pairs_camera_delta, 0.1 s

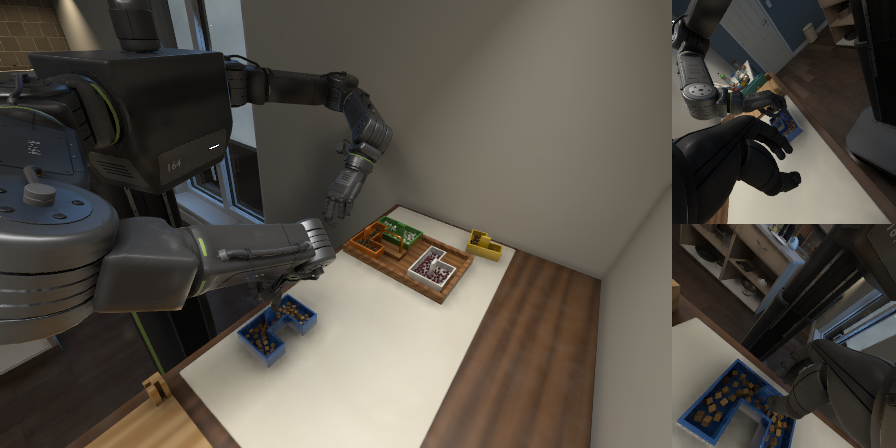R -133 152 584, -4 84 54, -78 -37 51, 24, tips 12 21 105, 20 58 105, 5 57 105, -8 33 55, -18 33 50. L 3 -13 690, -4 84 55, 61 -42 68, 24, tips 13 -21 104, 20 -57 105, 5 -57 105, -8 -34 55, -17 -32 50. Base. Camera 534, 4 -84 -54

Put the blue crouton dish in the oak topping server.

R: position x=+0 y=+3 z=+3 rotation rx=-0.1 ry=-0.1 rz=-0.3 grip=-1 thumb thumb_x=+0 thumb_y=+3 thumb_z=+0 index index_x=+0 index_y=-2 index_z=+0 middle middle_x=+0 middle_y=-2 middle_z=+0 ring ring_x=+0 ring_y=+0 ring_z=+1 little little_x=+0 little_y=+1 little_z=+0 | L: position x=+0 y=+0 z=+0 thumb thumb_x=+0 thumb_y=+0 thumb_z=+0 index index_x=+0 index_y=+0 index_z=+0 middle middle_x=+0 middle_y=+0 middle_z=+0 ring ring_x=+0 ring_y=+0 ring_z=+0 little little_x=+0 little_y=+0 little_z=+0 | base forward=+0 left=+0 turn_left=+0.0
